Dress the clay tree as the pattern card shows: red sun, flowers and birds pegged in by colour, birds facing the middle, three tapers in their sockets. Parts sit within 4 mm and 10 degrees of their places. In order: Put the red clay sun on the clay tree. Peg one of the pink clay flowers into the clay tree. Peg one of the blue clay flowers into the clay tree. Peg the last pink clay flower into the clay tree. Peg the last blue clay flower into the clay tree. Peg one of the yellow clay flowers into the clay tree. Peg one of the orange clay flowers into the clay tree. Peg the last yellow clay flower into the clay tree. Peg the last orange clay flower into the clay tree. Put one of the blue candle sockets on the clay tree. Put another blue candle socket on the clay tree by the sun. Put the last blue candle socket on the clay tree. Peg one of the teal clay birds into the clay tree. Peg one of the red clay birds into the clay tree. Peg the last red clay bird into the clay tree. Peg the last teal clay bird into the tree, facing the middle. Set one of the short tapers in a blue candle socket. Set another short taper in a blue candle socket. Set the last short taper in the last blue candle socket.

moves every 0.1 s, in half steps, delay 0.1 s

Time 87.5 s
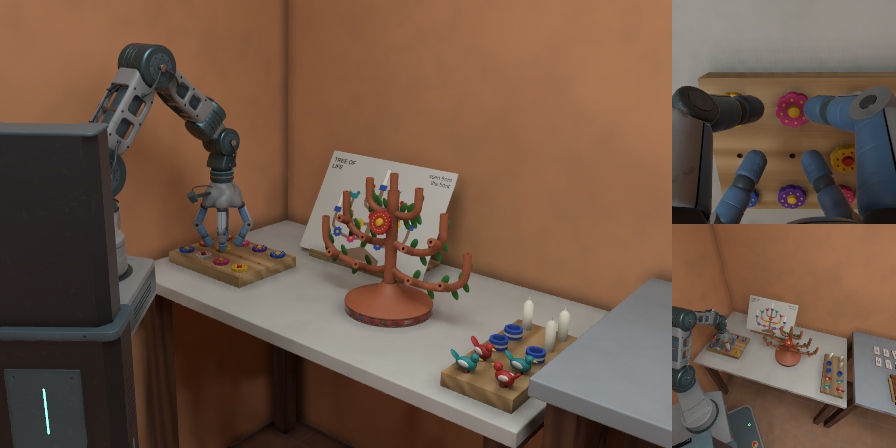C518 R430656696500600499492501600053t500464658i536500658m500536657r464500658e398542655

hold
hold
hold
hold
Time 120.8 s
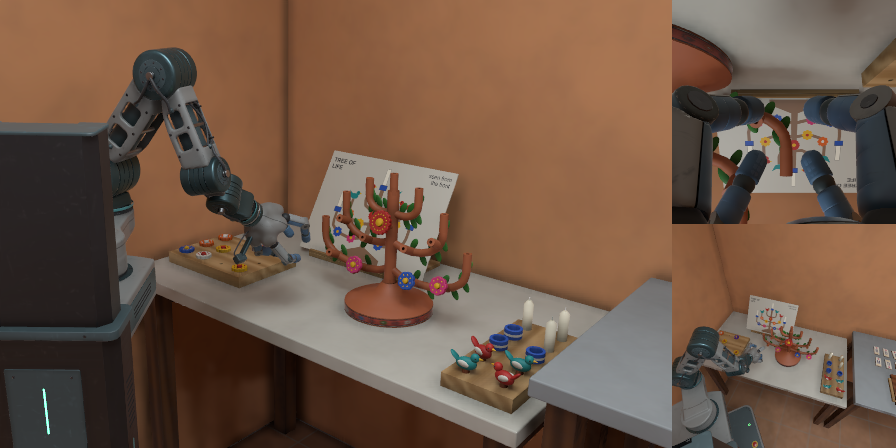C518 R474642656549565559475446580052t500464657i536500657m500536657r464500658e414539612

R414482569475500521500e376468551
R419482572475500521500e394480538
R419486578475500519500
R420490580475500519500
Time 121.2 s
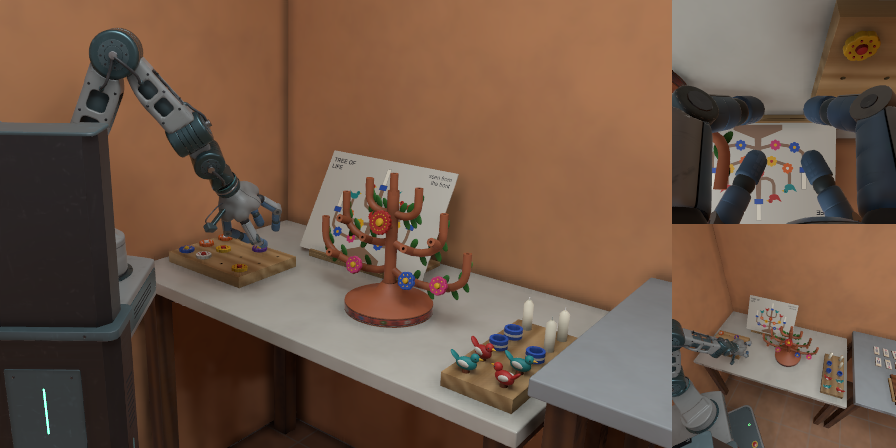C518 R453639672536582544483459590052t500464657i536500657m500536657r464500658e385531626

R422498580475500519500
R424502582475500519500
R424508584475500521500
R426514583477500521500
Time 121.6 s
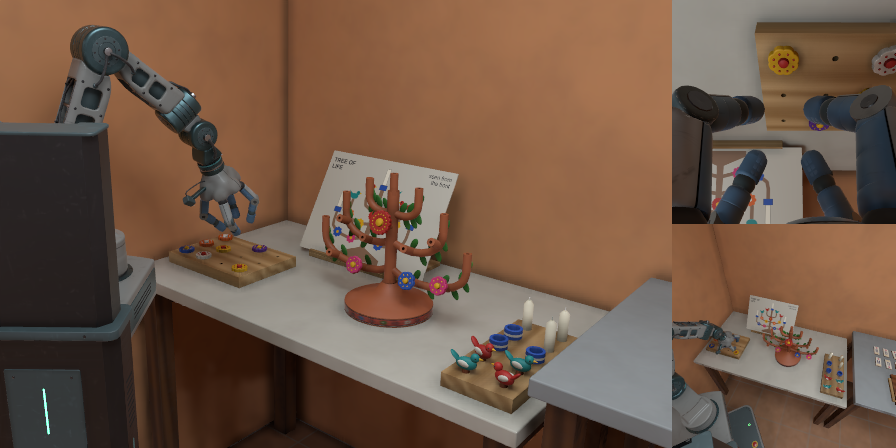C518 R438639687525592530488472595052t500464657i536500657m500536657r464500658e380532632

R426522581477500519500
R424528578477500519500
R427536575477500519500
R430544571479498517500
